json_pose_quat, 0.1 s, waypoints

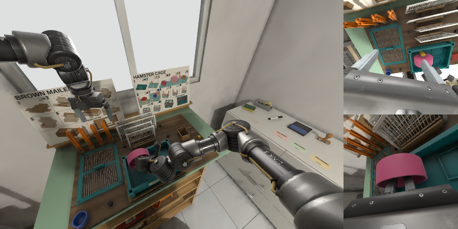R 468 142 935, 57 61 -55, 36 -79 -50, 17. L 553 307 1136, 0 0 -100, 0 -100 0, 110. Base. Camera 136 -5 1481, 78 -4 -63, -6 -100 0
{"right": {"position": [0.468, 0.142, 0.935], "rotation": [0.316, -0.878, -0.080, -0.351], "gripper": 0.017}, "left": {"position": [0.553, 0.307, 1.136], "rotation": [0.000, 1.000, 0.000, 0.000], "gripper": 0.110}, "base": [0.000, 0.000, 0.000]}

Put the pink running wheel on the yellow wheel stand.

{"right": {"position": [0.474, 0.146, 0.934], "gripper": 0.000}, "left": {"position": [0.553, 0.309, 1.136]}, "base": [0.000, 0.000, 0.001]}
